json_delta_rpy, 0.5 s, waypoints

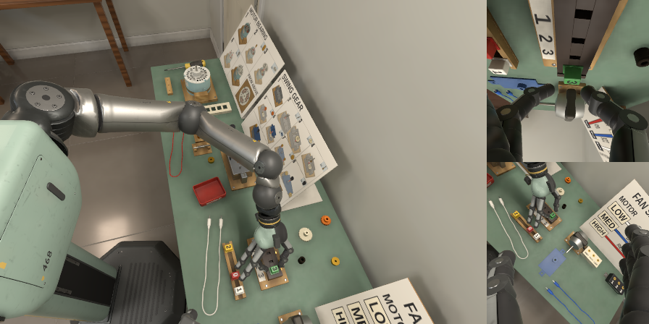R 466 -189 1187, 54 42 -73, 83 -44 35, 126, tips 0 -75 145, 23 74 147, 0 74 147, -23 74 147. L 603 -16 877, 13 -58 -80, 97 24 -1, 31, tips 0 25 145, 23 -101 131, 0 -24 146, -23 -100 131. Base. Camera 466 -182 1689, 6 54 -84, 100 -3 5

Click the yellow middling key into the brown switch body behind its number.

{"right": {"position": {"x": -0.5, "y": 0.7, "z": 0.3}, "rotation": {"roll": -0.1, "pitch": 0.0, "yaw": 0.0}}, "left": {"position": {"x": -114.4, "y": 59.2, "z": -10.6}, "rotation": {"roll": 0.5, "pitch": -0.5, "yaw": 0.0}, "grip": 0.25, "thumb": {"thumb_x": 0.0, "thumb_y": -0.1, "thumb_z": -0.1}, "index": {"index_x": 0.0, "index_y": -1.3, "index_z": -1.3}, "middle": {"middle_x": 0.0, "middle_y": 0.3, "middle_z": 0.1}, "ring": {"ring_x": 0.0, "ring_y": -3.4, "ring_z": -3.2}}, "base": {"forward": -0.1, "left": 0.1, "turn_left": 0.0}}
